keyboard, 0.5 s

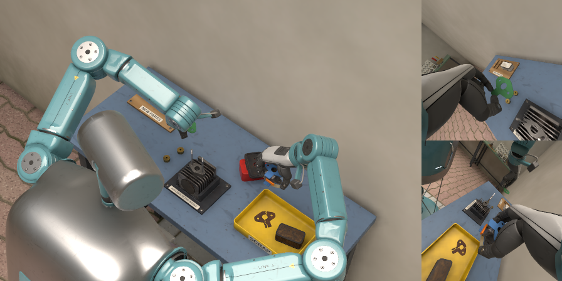R 178 1488 1068, -1 100 0, -76 0 65, 49, tips 15 14 125, 21 78 126, 5 78 125. L -73 1491 1230, 7 100 4, 45 0 -89, 5, tips 18 -32 107, 19 -60 108, 7 -44 65. Base. Camera 1680, 1 78 63, 100 -1 0

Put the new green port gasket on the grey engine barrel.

R> x15 L> d26 f16 s70 i1 q19 l1 x5
